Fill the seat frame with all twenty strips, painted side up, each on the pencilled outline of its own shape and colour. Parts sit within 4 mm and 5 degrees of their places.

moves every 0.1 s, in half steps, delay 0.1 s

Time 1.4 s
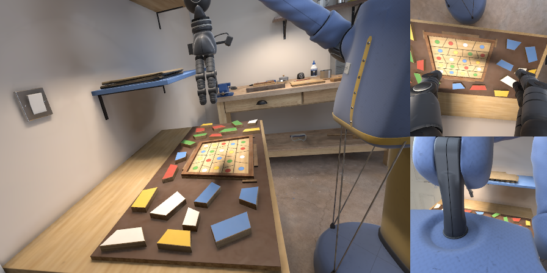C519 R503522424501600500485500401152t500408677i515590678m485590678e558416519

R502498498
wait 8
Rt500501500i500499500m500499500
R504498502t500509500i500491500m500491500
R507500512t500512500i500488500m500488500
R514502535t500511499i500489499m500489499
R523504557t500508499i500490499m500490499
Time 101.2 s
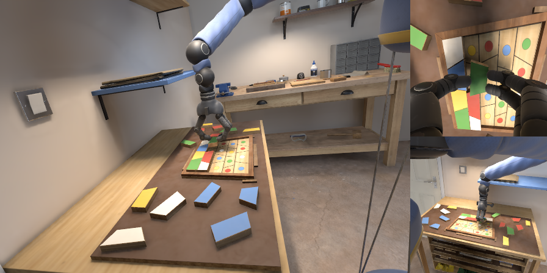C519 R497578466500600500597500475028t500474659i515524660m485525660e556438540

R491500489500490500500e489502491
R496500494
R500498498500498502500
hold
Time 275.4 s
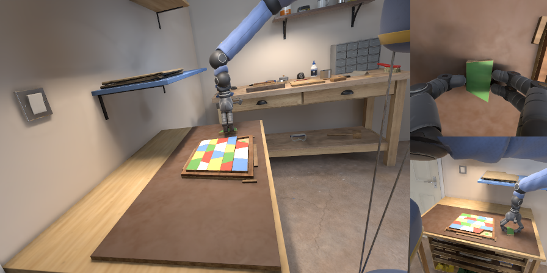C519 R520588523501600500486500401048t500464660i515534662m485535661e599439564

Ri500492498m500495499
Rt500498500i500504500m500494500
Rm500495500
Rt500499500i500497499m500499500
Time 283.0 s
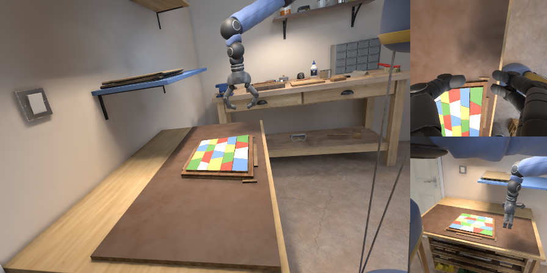C519 R537558510500600500598500480050t500463660i515535662m485535661e617432569

R502496498
hold
hold
hold
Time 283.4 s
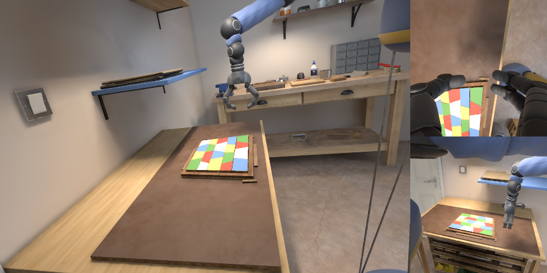C519 R537558510500600500598500480050t500463660i515535662m485535661e617432569

done
